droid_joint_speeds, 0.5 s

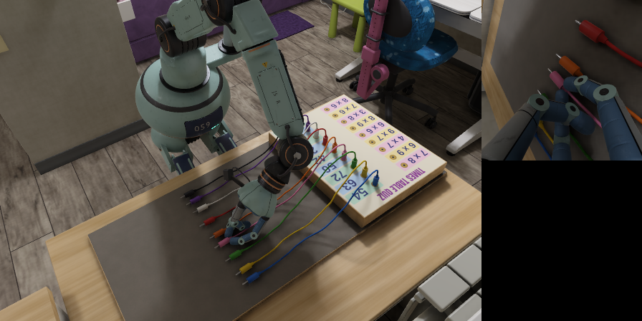R joints 0 39 95 -63 55 -42, 505 -186 26, 1 -73 -68, 0 68 -73, 18, tips 0 29 103, 10 6 147, -10 6 147. Torso joints 120. Base. Camera 948 -386 780, -61 34 -72, 54 84 -7

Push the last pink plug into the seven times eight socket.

[0.00, 0.00, 0.00, 0.00, 0.00, 0.00, 0.79, 0.000, 0.000, 0.000, 0.000, 0.000, 0.000, 0.000, 0.000, 0.000, 0.000, 0.000, 0.000, 0.000]
